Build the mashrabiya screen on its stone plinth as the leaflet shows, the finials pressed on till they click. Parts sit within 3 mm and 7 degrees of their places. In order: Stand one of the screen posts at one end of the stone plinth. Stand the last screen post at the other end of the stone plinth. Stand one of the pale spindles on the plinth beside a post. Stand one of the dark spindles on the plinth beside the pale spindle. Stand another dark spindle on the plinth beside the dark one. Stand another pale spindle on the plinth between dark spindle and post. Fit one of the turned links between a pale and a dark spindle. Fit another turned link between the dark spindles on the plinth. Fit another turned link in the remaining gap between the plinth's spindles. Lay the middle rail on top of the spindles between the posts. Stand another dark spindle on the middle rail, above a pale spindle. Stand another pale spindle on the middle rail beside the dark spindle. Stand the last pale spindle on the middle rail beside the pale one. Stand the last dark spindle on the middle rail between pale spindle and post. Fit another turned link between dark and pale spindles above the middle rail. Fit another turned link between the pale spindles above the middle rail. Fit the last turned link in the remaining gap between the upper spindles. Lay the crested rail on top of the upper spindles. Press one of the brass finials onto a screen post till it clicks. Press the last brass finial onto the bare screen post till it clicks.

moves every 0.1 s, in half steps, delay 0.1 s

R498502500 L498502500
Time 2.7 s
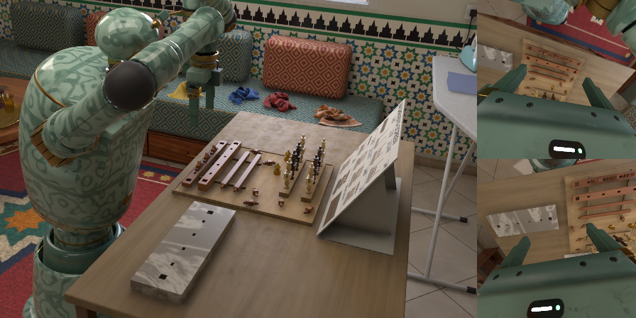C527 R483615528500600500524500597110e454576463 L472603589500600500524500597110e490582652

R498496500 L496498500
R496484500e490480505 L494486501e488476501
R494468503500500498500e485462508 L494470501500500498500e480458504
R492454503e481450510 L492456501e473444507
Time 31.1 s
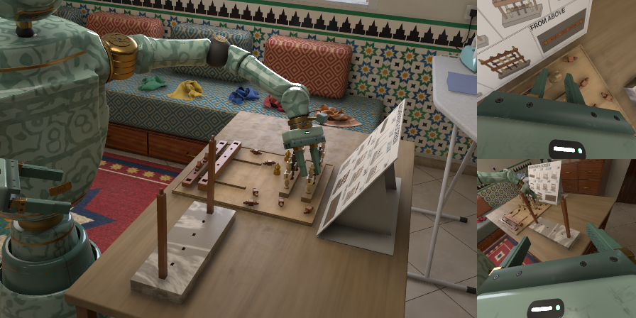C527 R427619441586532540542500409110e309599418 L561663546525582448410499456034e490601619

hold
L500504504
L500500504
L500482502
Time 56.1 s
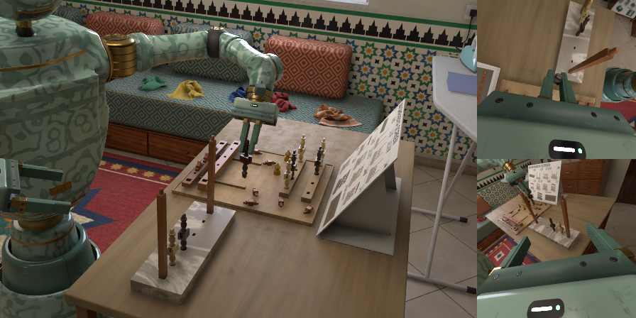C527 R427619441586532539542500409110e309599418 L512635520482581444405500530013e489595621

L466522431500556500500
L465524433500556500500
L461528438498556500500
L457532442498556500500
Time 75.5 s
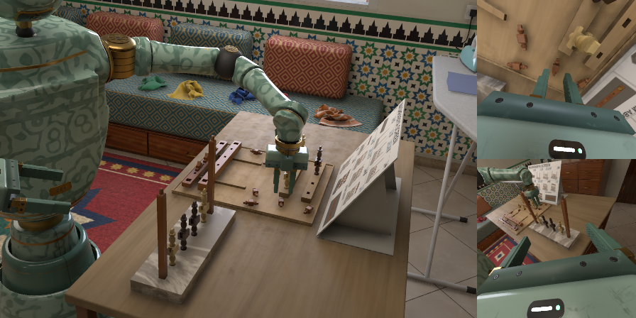C527 R427619441586532540542500409110e309599418 L541672536501600499600499495027e499603599

L498542500
L498540502
L498534504
L500524502
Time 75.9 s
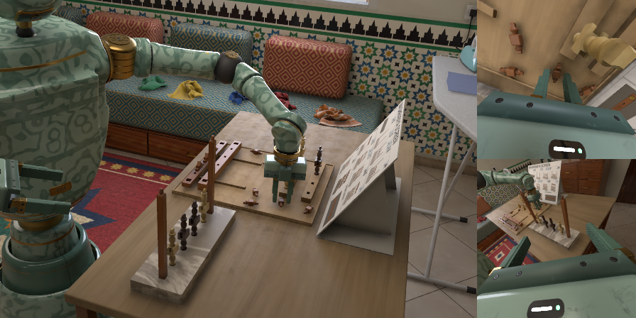C527 R427619441586532540542500409110e309599418 L540679536501600499600499495027e499606598

hold
hold
hold
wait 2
L500504504500500502473
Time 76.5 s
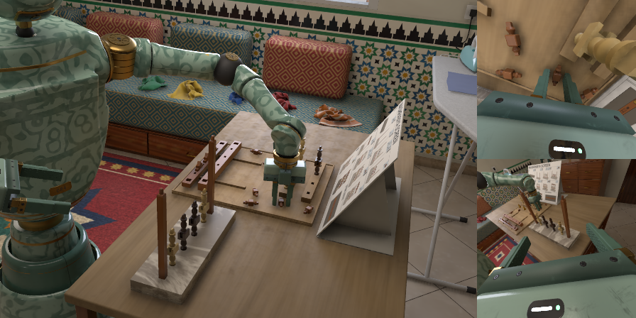C527 R427619441586532539542500409110e309599418 L540682536501600499600499495027e499607597

hold
hold
hold
L500490498
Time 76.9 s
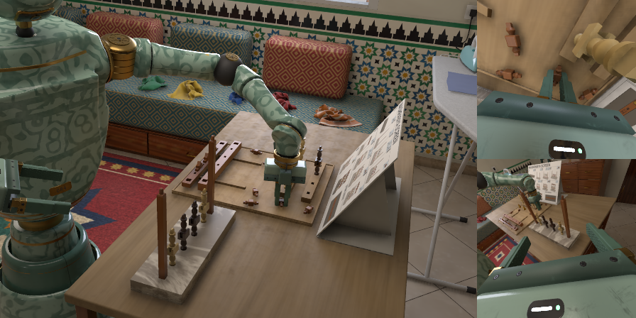C527 R427619441586532540542500409110e309599418 L540682536500600499600500495014e499607597

L499466494498502500500
L495450472496502500500
L486452441492502501500
L478460412490502501500
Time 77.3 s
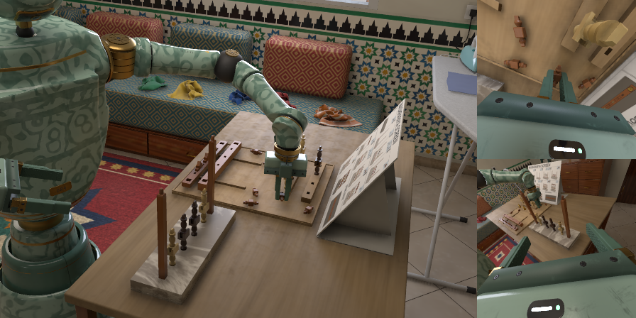C527 R427619441586532539542500409110e309599418 L540674531500600497600500494014e499605597

L471470397488502501500
L464478391486504502500e512492410
L456484394488504501500
L451484397490504499500
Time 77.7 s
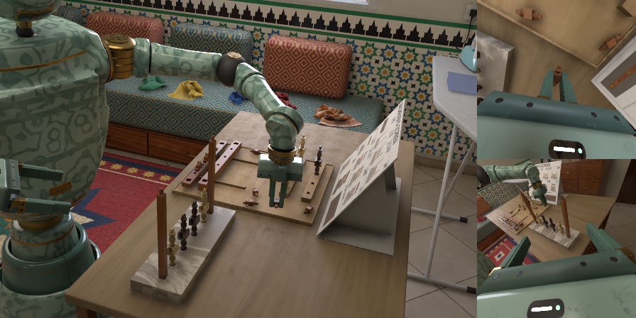C527 R427619441586532539542500409110e309599418 L533667510499599489600500492014e501604587

L445488399494506501500
L439490404496508500500
L434492409498510500500
L426492413498510500500
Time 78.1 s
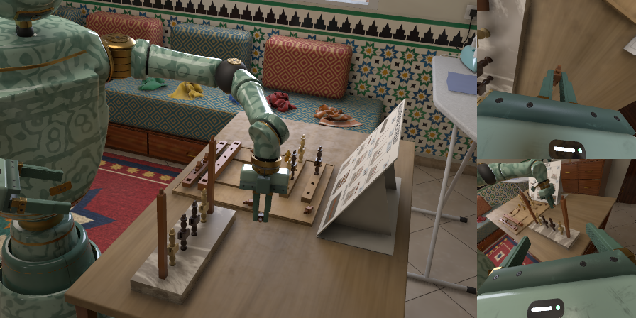C527 R427619441586532539542500409110e309599418 L521665489499599486599499488014e502604573

L421492420498512500500
L414494429498512500500
L406494436498514500500
L400496451498514500500
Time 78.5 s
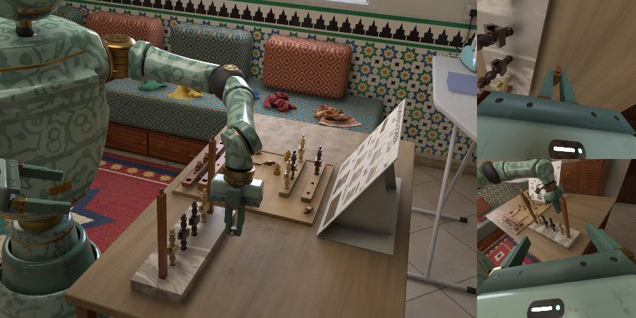C527 R427619441586532539542500409110e309599418 L504663472498599486598499479014e500604559

L396500469498514500500
L406504490498512500500
L426504504498510502500
L455504511498506502500
